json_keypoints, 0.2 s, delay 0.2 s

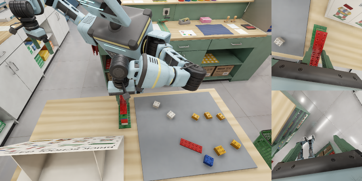R 434 -313 220, 0 0 -100, 0 -100 0, 110. L 471 250 117, 0 0 -100, 56 -83 0, 31. Base. Camera 789 495 625, -60 -33 -73, -49 87 0
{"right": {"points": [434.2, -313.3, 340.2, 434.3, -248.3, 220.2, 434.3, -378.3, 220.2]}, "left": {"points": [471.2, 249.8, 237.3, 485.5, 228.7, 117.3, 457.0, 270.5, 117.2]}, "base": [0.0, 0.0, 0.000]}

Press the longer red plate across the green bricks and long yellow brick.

{"right": {"points": [434.2, -313.4, 340.1, 434.3, -248.4, 220.1, 434.2, -378.4, 220.1]}, "left": {"points": [472.9, 250.8, 230.9, 478.8, 242.1, 111.0, 467.2, 259.2, 110.9]}, "base": [0.0, -0.1, 0.000]}
